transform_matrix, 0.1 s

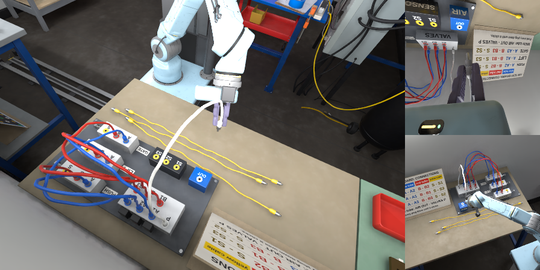R 486 437 236, 55 24 -80, -41 91 -1, 12. Camera 833 500 665, -54 -17 -82, -43 90 9
matrix: -0.728 -0.412 0.548 0.486 -0.337 0.911 0.236 0.437 -0.596 -0.012 -0.803 0.236; gripper: 0.012

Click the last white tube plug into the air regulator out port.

matrix: -0.728 -0.408 0.551 0.515 -0.328 0.913 0.242 0.433 -0.602 -0.005 -0.799 0.197; gripper: 0.007
